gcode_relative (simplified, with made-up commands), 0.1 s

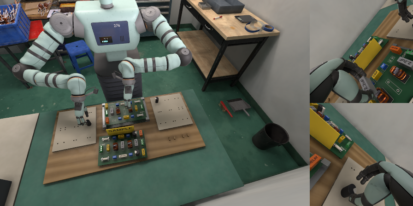R 445 -209 80, 0 0 -100, 97 -26 0, 33, tips 12 17 104, 21 62 106, 5 62 106. L 416 27 119, 0 0 -100, -99 14 0, 31, tips 13 -17 105, 20 -61 105, 5 -61 106. Base. Camera 897 32 757, -57 17 -80, 23 97 5

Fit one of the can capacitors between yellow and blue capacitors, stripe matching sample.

T1 G91 G1 X-0.1 Y-0.4 Z-0.1 A0.0 B0.0 C0.0 S32.6
T2 G91 G1 X-2.3 Y-7.1 Z-8.5 A0.0 B-0.2 C1.7 S16.6
